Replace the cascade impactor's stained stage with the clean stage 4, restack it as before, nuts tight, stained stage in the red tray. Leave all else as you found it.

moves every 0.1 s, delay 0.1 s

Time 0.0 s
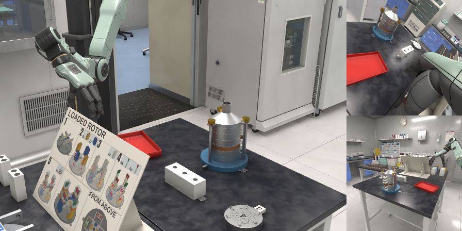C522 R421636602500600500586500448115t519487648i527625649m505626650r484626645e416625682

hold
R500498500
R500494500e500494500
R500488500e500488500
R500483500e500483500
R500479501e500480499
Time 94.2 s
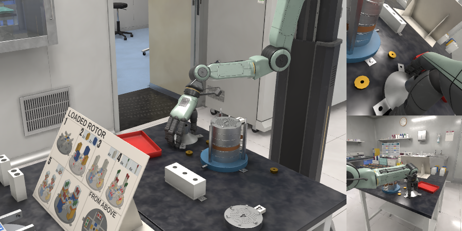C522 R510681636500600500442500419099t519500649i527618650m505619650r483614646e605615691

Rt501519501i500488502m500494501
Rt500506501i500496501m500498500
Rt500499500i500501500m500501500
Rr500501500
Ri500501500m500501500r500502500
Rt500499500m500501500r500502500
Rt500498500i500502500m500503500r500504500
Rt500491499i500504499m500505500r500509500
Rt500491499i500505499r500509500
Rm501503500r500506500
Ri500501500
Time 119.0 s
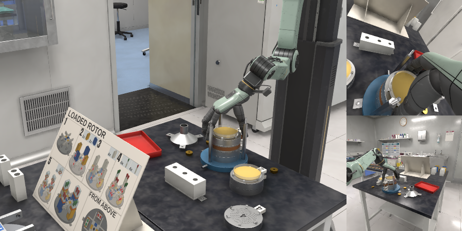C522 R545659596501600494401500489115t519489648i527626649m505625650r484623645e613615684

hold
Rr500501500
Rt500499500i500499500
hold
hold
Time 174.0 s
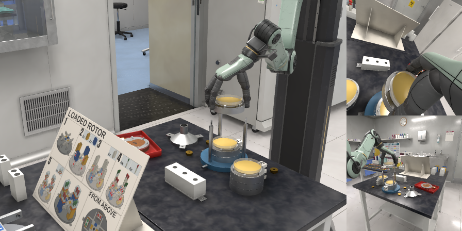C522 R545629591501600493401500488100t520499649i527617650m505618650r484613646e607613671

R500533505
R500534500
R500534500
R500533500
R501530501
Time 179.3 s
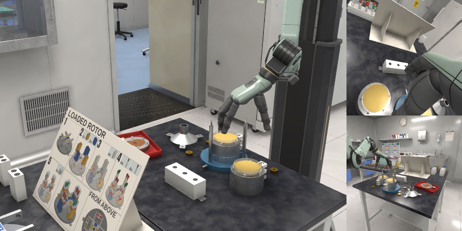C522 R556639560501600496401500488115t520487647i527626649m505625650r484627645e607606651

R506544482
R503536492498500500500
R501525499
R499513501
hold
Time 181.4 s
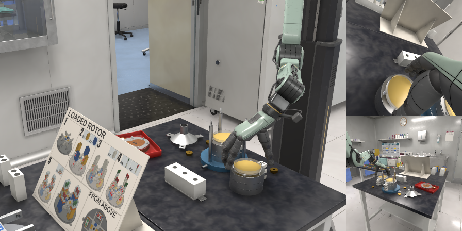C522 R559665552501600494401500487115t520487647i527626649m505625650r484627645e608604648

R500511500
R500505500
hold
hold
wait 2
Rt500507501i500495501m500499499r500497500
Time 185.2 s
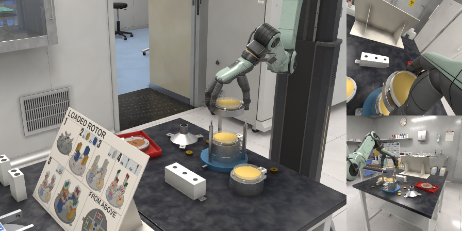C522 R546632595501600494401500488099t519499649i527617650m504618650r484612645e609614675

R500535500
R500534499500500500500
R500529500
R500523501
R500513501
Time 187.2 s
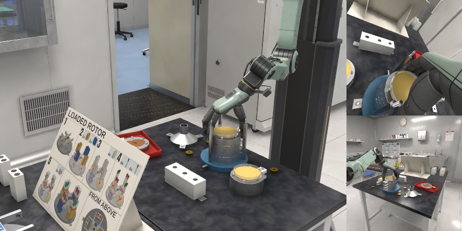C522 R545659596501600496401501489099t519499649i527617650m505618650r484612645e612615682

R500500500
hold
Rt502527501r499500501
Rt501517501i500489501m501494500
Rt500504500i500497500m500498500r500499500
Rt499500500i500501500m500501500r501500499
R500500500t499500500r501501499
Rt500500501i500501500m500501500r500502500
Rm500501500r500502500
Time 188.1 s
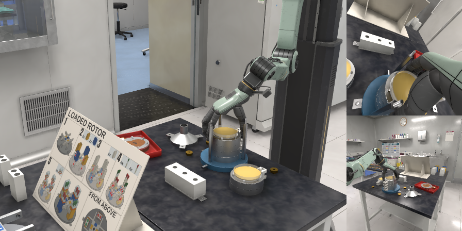C522 R545659596501600496401500489104t519496649i528620650m505620650r484613645e612615682

Rt500497500i500503500m500504500r500504500
Rt500491498m500506500r500510500
Rt500490498i500505499
Rt500494499r500508500
hold
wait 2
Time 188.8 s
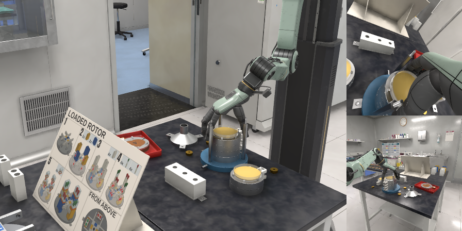C522 R545660596501600496401501489115t519487647i528625649m505626650r484626645e612615682

hold
R500497500
R500486500
R500474500
R500464500
R500457500
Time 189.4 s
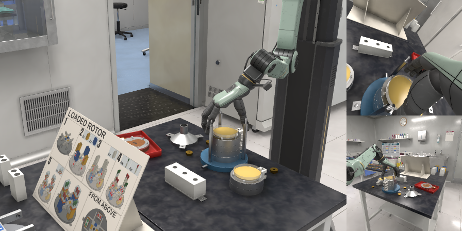C522 R545651596501600496401500489115t519487647i528626649m505626650r484626645e612615681

R500454499
R502459492
R509473472
R514486453
R517495444500500500500
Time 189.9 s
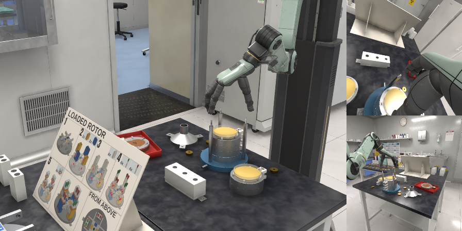C522 R548632588501600496401500489115t519487647i528626649m505626650r484626645e608613671

R517502443499499500500
R517512446
R515523452
R512537462498499500500
R508547473
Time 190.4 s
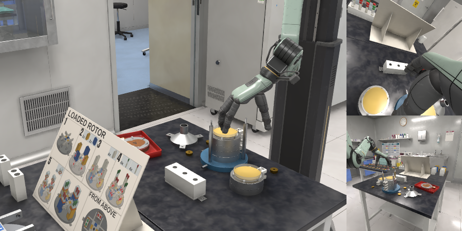C522 R557638559501600496401500488115t519487647i528626649m505626650r484626645e607605650

R505550484
R503546492
R501536498
R499524501
R499512502
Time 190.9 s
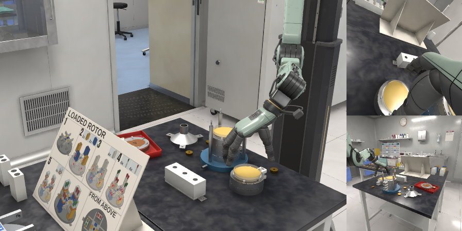C522 R559661552501600495401500487115t519487647i528626649m505626650r484626645e608604647

R500503501499500500500
hold
hold
hold
hold
R499511501
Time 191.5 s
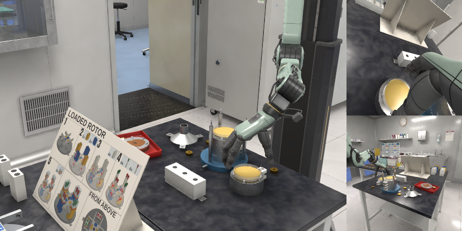C522 R559663552501600494401500487115t519487647i528626649m505626650r484626645e608604648

R500521501
R500523501
R500520500499500500500
R500515500
R500511500
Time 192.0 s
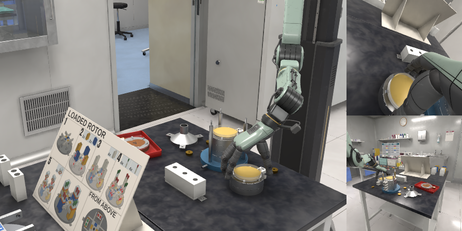C522 R559673552501600494401500487115t519487647i528626649m505626650r484626645e607604647

R500505500
hold
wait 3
Rt500503501i500498501m500499500r500499500
Rt500509501i500492501m500496500r500495500
Rt500510501i500488501m500492500r500492500
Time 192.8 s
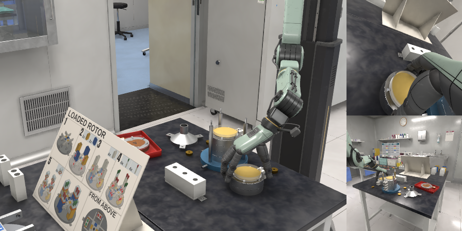C522 R559675552501600493401500487115t519489648i528624649m505625650r484625645e607604647

Ri500489500m500490500r500490500
Rt501500500i499502500m500490500r500494500
Rm500495500r500494500
Rt500510501i500493501m501500500r500495500
Rt500522502i500485501m501497500
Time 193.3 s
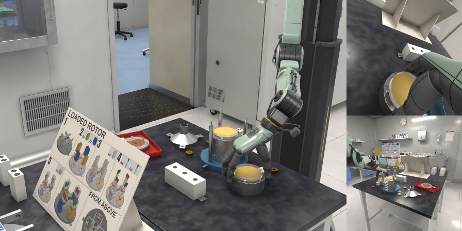C522 R559675552501600494401500487105t520494648i527619650m505616650r484613645e607604647

Rt500530501i500482501m500493500
Rt500530501i499482501m500491500
Rr500499500
Rt501529501
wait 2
R500497500
R500492500
R500485500
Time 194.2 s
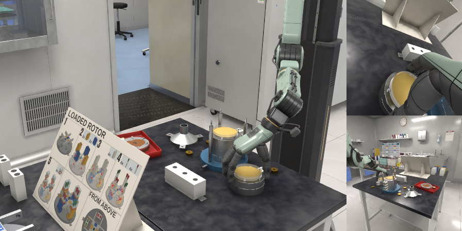C522 R559675552501600494401500487099t519498649i528615650m505617649r484610645e607604647

R500477501
R500467502
R499458503
R497454507
R496453513
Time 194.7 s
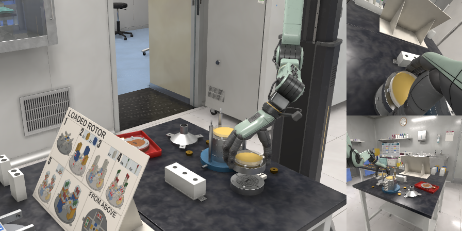C522 R559660553501600493401500487099t519498649i528615650m505617649r484610645e608605649

R494455520
R492459526
R490465532
R488472538501501500500
R486478543
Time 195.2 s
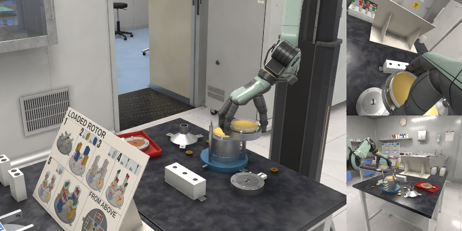C522 R555637565501600493401500487099t519498649i528615650m505617649r484610645e607608656

R486483545
R485489547
R485495547
R488506538
R493520524
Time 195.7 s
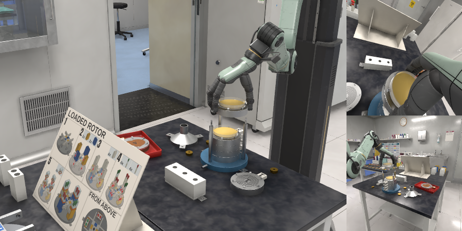C522 R547629590501600493401500488099t519498649i528615650m505617649r484610645e608613671

R497530511
R499533503
R500529500
R500524500
R500515501
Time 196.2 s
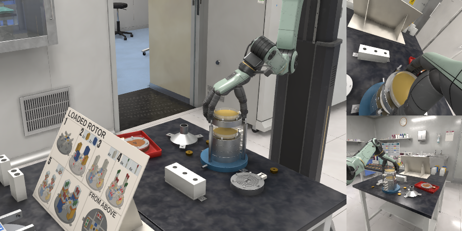C522 R545644596501600494401500488099t519498649i528615650m505617649r484610645e611615680

hold
hold
R500499500
hold
R500500500
R500502500
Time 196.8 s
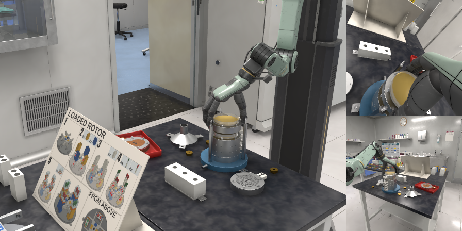C522 R545648596501600493401500488099t519498649i528615650m505617649r484610645e612615682

R500504499501500499500
R500505499502500499500
R499505499
R500505500
R500504500
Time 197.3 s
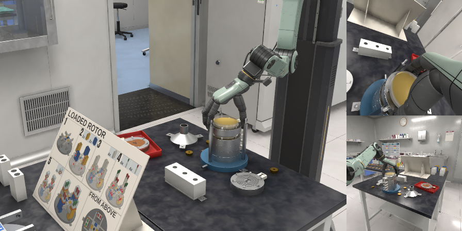C522 R545651596501600495401501488099t519498649i528615650m505617649r484610645e611615681

R500504500
R500505500
R500505500
R500504500t501528501i498481502
hold
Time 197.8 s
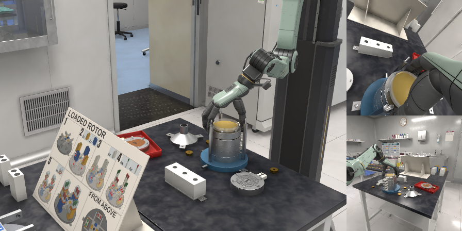C522 R545654596501600495401501488099t519498649i528615650m505617649r484610645e612615681

hold
R501501501t501519501i499486501m501494500r500497500
Rt500506500i500496500m500498500r500499500
R500501500t500499500i500501500m500501500r500501500
Rr500502500
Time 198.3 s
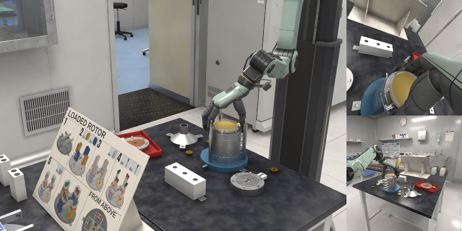C522 R545654596501600495401501488100t520497648i527616649m505617649r484610645e612615682

Ri500501500m500501500r500502500
R500500500t500500501m500501500r500502500
Rt500498500i500503500m500504500r500504500
Rt500493499i500503501m500506500r500509500
Rt500492498i500507499m501506500r500510500
Rt500495499r500508500
Ri500503499r500506500
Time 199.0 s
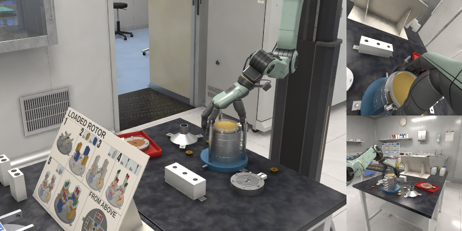C522 R545654596501600495401501488115t519488647i527624649m505625649r484622645e612615682

hold
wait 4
R500498500
R500488500
R500477500
R500466500
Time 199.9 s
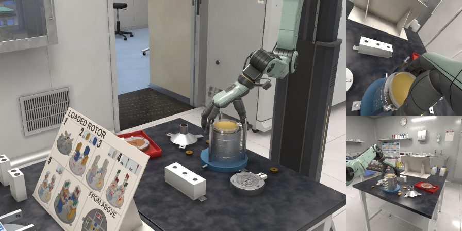C522 R545652596501600495401501488115t519487647i527626649m505626649r484626645e612615681

R501459499
R502458492
R505465482
R511482464
R515499451
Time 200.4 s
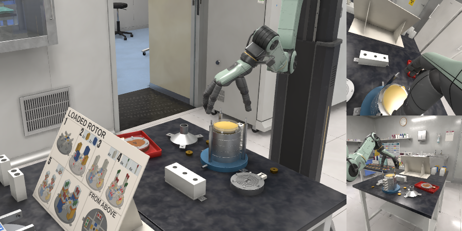C522 R546632592501600495401501488115t519487647i527626649m505626649r484626645e608613673

R516509447500500500500
R516516448
R515525452
R513533458498500500500
R511542467
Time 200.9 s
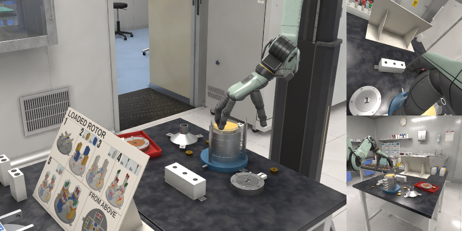C522 R555638565501600496401501489115t519487647i527626649m505626649r484626645e607607654

R508548476
R505549485
R503544492498501501500
R501535497
R500524500
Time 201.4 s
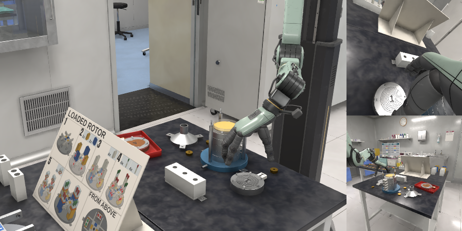C522 R559662553501600495401500489115t519487647i527626649m505626649r484626645e608604647

R500512501
hold
hold
hold
hold
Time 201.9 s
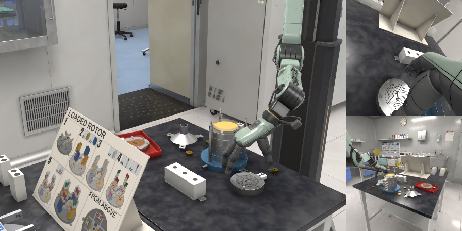C522 R559669552500600494401500490115t519487647i527626649m505626649r484626645e608604647

R499502500
R500510501
R501518501
R501521500500499500500
R501520500
R500515500
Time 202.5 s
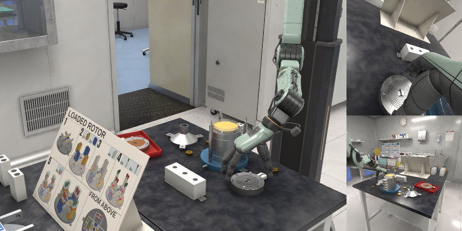C522 R559676553501600494401500489115t519487647i527626649m505626649r484626645e608603646

R500510500
R500505500
hold
hold
hold
hold
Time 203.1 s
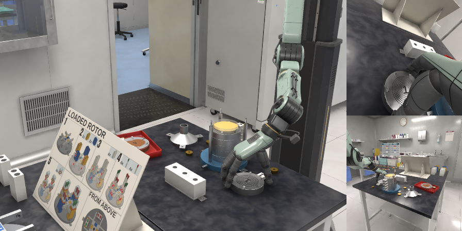C522 R559681553501600494401500489115t519487647i527626649m505626649r484626645e607603645

Rt500507501i500494501m500497500r500498500
R501501500t500510501i500491501m500494500r500494500
Ri500489501m500491500r500491500
Rt500507500i500499500m500490500r500490500
Rt500501500m500494500r500495500
Rt500507501i500495501m500499500r500494500
Rt500517502i500488502m500495501
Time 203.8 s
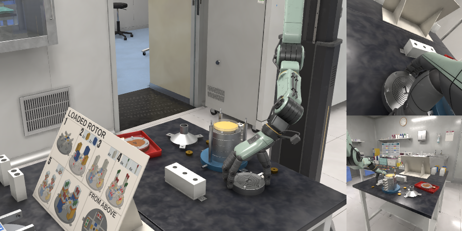C522 R559681553501600494401500489103t520496648i527619649m505617649r484615645e607603645

Rt500528502i500484502m500492501
Rt500530501i499483502m500491501
Rm500490500
R500499500
R500495500
R500490500
R500482500
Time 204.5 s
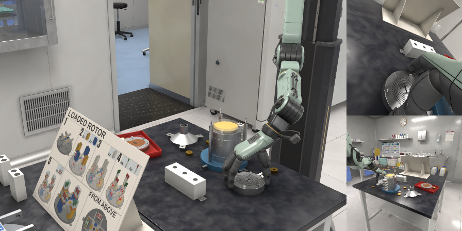C522 R559680553501600494401500489099t519498649i527616650m505617650r484611645e608603646

R500473500
R499463500
R499456501
R499452504
R498451507
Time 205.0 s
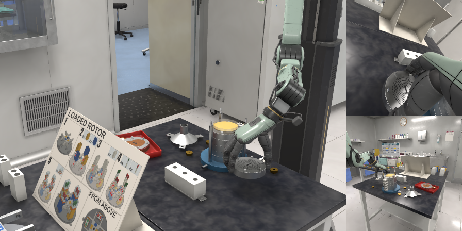C522 R559664553500600493401500489099t519498649i527616650m505617650r484611645e608604648

R496452512
R494454517
R491460525
R489466532
R487474539
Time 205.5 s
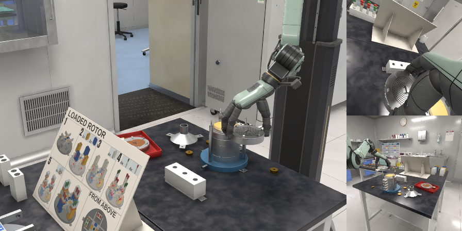C522 R557638561500600493401500489099t519498649i527616650m505617650r484611645e607606652

R486480543
R485486546
R485492547
R486500546501499500500
R487508541
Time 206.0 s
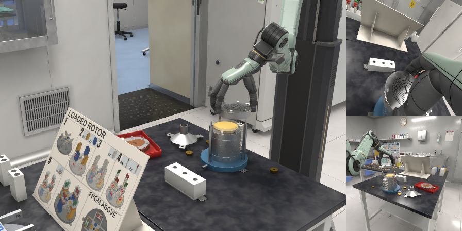C522 R549628584501600493401500489099t519498649i527616650m505617650r484611645e607612667

R491520526
R497529511
R500528502
R500521499
R500512500
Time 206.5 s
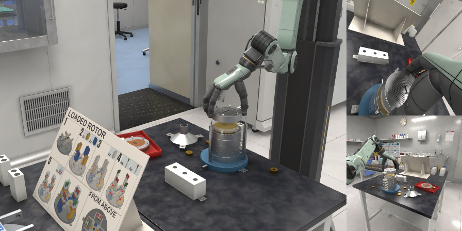C522 R545639596501600494401500487099t519498649i527616650m505617650r484611645e611615679

hold
hold
hold
hold
R500502499
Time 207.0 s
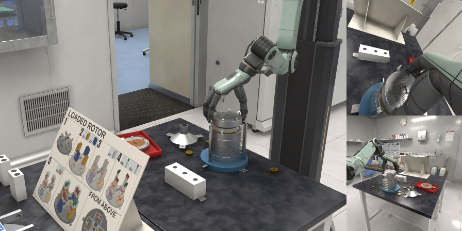C522 R545642596501600494401500488099t519498649i527616650m505617650r484611645e611615680

R500504499
R500505499501501499500
R500505500
R500504500
R500505500
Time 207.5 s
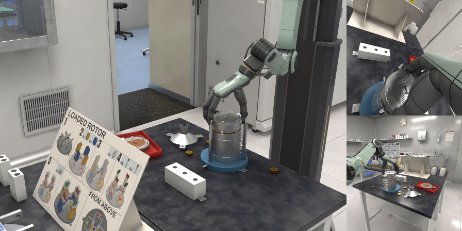C522 R545645596501600495401501489099t519498649i527616650m505617650r484611645e611615680

R500505500
R500505500
R500505500
R500504500
R500502500
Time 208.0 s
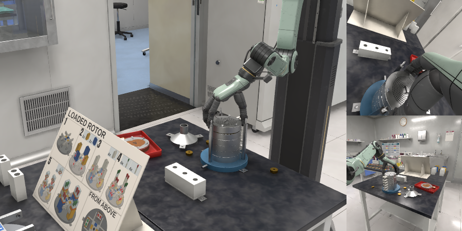C522 R545648596501600495401501489099t519498649i527616650m505617650r484611645e611615680

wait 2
R500501500t500519501i499488501m501493500
Rt500506500i500497500m500498500
Rt500499500i500501500m500501500r500501500
hold
Ri500500501m500501500r500502500
Rt500500501i500500501m500501500r500502500
Rt500498500i500503500m500503500r500504500
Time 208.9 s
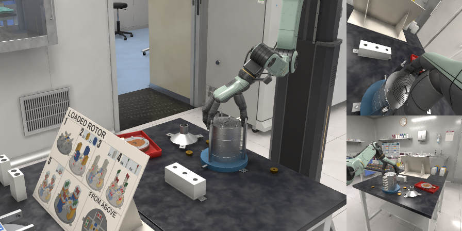C522 R545649596501600495401501488104t519496648i527619650m505619650r484613645e611615681

Rt500492499i500504499m500506500r500509500
Rt500491498i500506498r500510500
Rt500494499i500504499r500509500
hold
hold
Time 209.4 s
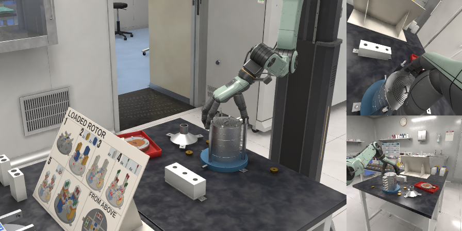C522 R545649596502600495401501489115t519486647i527626649m505625650r483626645e611615681

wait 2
R500497500
R500487500
R500475500500499500500
R500465501500498500500
R497463504501494500500
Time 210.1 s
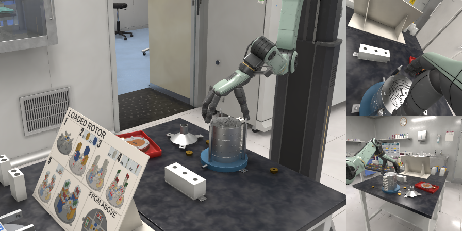C522 R545641596501600494401501487115t519486647i527626649m505625650r483626645e611615679

R487475515501486501500
R476490527501479501500
R469504536501480500500
R466513539501484500500
R465519540501486501500
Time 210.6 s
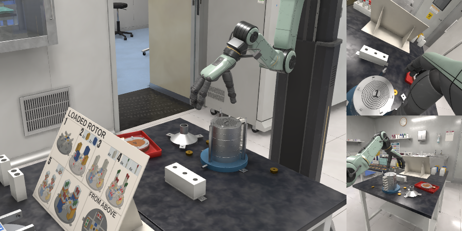C522 R534634609502600497409500459115t519486647i527626649m505625650r484626645e609615683

R465521539501487502500
R467525538501486501500
R468528537501484501500
R471533533501482502500
R477537526501481502500
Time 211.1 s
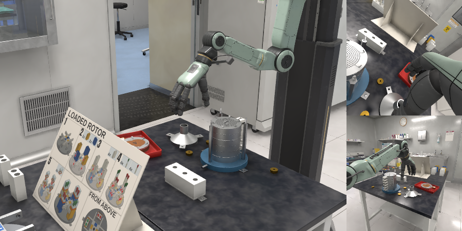C522 R515647630502600499425500434115t519486647i527626649m505625650r484626645e608616690

R486534516501484502500
R494525507501489501500
R499514502501494501500
hold
hold
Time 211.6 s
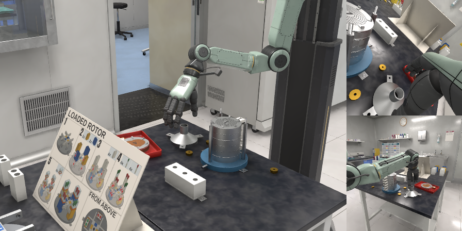C522 R510661636500600500442500419115t519486647i527626649m505625650r484626645e604615690

R500500500500500500500
hold
hold
hold
hold
R501511500
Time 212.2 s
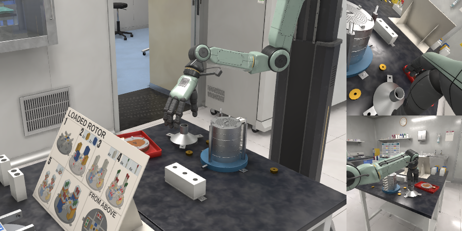C522 R510661636500600500442500419115t519486647i527626649m505625650r484626645e604615690

R501523501
R501530501
R500529501
R500526500
R500523500
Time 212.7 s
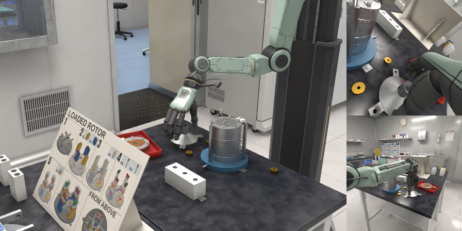C522 R510674636501600500442500419115t519486647i527626649m505625650r484626645e605615691

R500517500
R500511500
R500506500
hold
hold
